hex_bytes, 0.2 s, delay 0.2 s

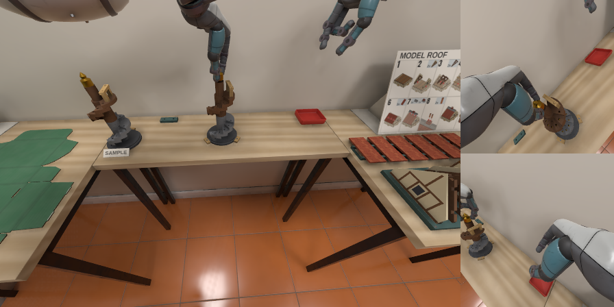R 303 126 553, -27 96 -12, -40 0 92, 22, tips 21 28 153, 23 88 155, 9 54 93. L -34 183 504, -1 100 3, -26 3 -97, 8, tips 21 -37 153, 24 -77 154, 9 -54 81. Base. Camera 432, 0 73 68, 100 0 0

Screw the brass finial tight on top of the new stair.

800800800800800800D00800800800800800800800800800800800800803825BB2FFF800800800800800800800800800800800800
